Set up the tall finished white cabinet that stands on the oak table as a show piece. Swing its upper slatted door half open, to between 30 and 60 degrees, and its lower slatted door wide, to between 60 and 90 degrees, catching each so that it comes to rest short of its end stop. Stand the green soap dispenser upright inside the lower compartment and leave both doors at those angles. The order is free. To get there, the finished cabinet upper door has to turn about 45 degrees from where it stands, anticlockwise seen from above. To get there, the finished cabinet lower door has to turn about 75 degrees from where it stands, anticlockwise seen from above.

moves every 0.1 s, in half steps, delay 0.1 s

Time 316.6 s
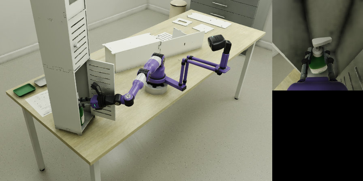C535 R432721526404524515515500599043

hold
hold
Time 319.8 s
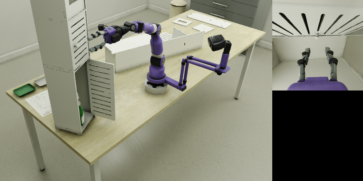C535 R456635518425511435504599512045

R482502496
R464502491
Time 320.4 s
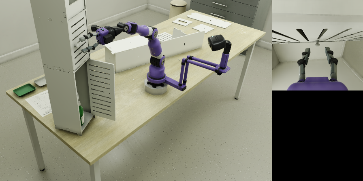C535 R446636516425512435505599512045

R488500497
R496500498
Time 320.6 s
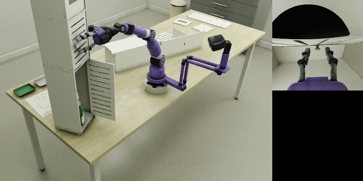C535 R444636516425512435505599512045

hold
R500500500498500501469
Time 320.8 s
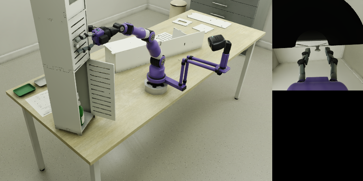C535 R443636516425512435505599512045

hold
hold
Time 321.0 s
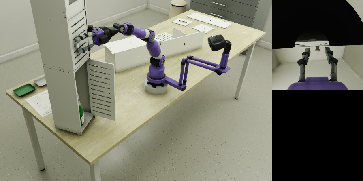C535 R444636516424511435504599512045

hold
hold
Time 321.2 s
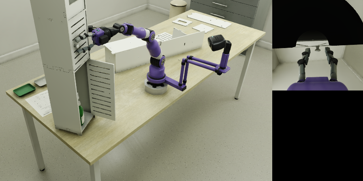C535 R444636516424511435504599512033

hold
hold
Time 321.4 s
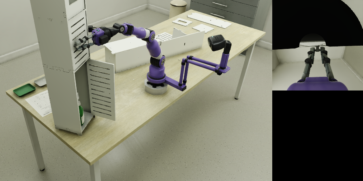C535 R444636516424511435504599512017

hold
R516500498504496502500
R534500500507492503500
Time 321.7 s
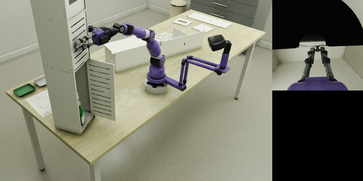C535 R444636516425511435504599512017

R548500502511488505500
R557500508513484508500
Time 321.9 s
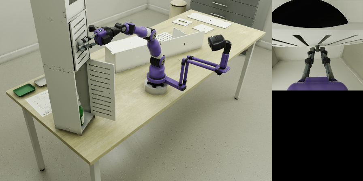C535 R449636515427512433502599515017

R558500515510484510500
R554500521508486511500
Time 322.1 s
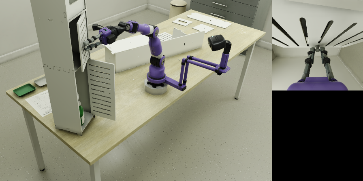C535 R455636517431513429497598520017

R542500521505488511500
R530500518503492508500
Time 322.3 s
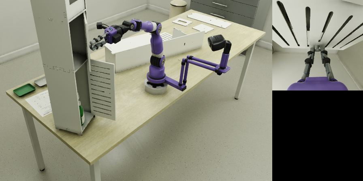C535 R461636519434512425492597522017

R514500510502496503500
hold
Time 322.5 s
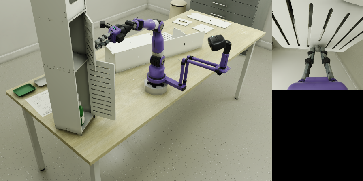C535 R464636521436510424489597523016

hold
R500500500500500500521
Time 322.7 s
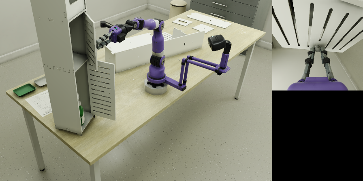C535 R464636521436511424489597523016

hold
hold
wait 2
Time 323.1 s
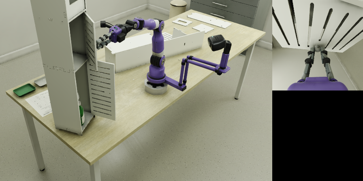C535 R464636521436511424489597523018

hold
R502500503
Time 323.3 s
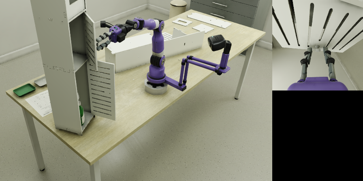C535 R464636521436511424489597523037

R516498516
R533496528500500500540
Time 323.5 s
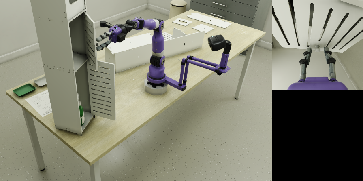C535 R464636521436511424489597523037

R545496539500500500540
R549496544500500500535
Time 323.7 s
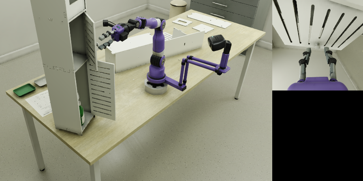C535 R469635525436510424488597523057

R542496539
R534496530
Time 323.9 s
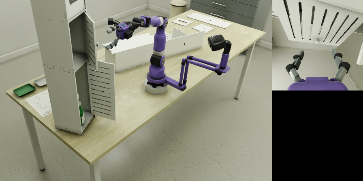C535 R474635530436510423488597522082

R519498516
hold
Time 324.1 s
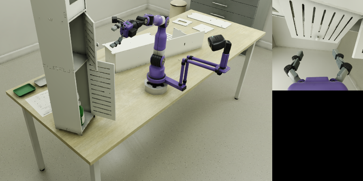C535 R477634533436510423488597522082

R500500500
hold
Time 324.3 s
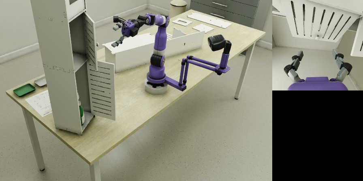C535 R478635533436510424488597523082

hold
hold
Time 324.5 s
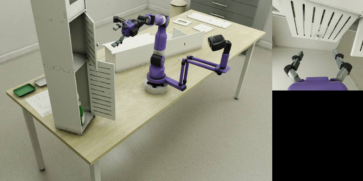C535 R478635533436510424488597523082

hold
hold
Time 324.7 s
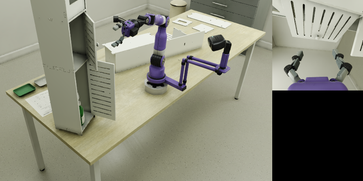C535 R478635533436510424488597523082

hold
hold
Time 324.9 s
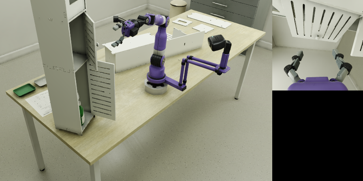C535 R478635533436510424488597523082

done
